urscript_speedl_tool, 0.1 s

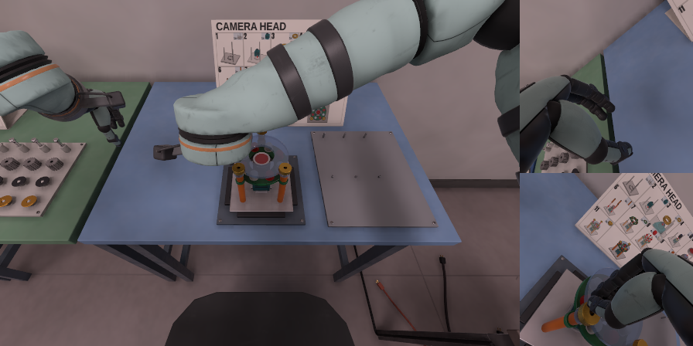R -50 338 273, 0 100 0, 10 0 99, 0, tips 18 32 101, 18 43 106, 5 44 105. L -283 304 314, 0 100 0, 34 0 -94, 39, tips 13 -13 105, 20 -65 105, 5 -65 106. Base. Head 0 48. Camera 509, 0 82 58, 100 0 0

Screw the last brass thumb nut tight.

speedl(in_tool([-0.001, 0.001, -0.032, 0.00, 0.00, 0.00]), a=5) # right
rq_move(177) # right
set_thumb([-0.013, -0.079, 0.005]) # right
set_index([0.006, 0.081, 0.007]) # right
set_middle([-0.002, 0.075, -0.001]) # right
speedl(in_tool([0.000, 0.000, 0.000, 0.00, 0.00, 0.00]), a=5) # left
rq_move(132) # left
set_thumb([0.000, 0.000, 0.000]) # left
set_index([0.000, 0.000, 0.000]) # left
set_middle([0.000, 0.000, 0.000]) # left
set_base([0.000, 0.000, 0.00])
set_head([0.00, 0.00])
